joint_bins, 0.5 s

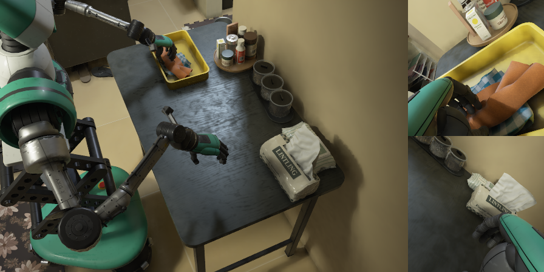R joints 10 69 -9 126 45 -68 40, 465 -306 137, 1 -1 -100, 100 0 1, 56, tips 15 12 124, 21 82 126, 4 82 125, -13 82 122, -28 85 109. L joints 48 67 -64 109 29 -57 68, 516 302 32, 3 1 -100, -98 -21 -3, 27, tips 15 -25 124, 21 -68 125, 4 -68 125, -12 -69 121, -28 -71 109. Torso joints 241. Base. Camera 229 -949 1127, 20 58 -79, 93 -36 -2

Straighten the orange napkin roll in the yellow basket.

127 128 128 128 128 128 128 147 128 128 128 128 128 128 128 128 128 128 128 128 128 128 128 129 127 129 127 130 127 126 37 128 122 128 128 135 128 128 134 128 128 133 128 128 135 128 128 128 128 128
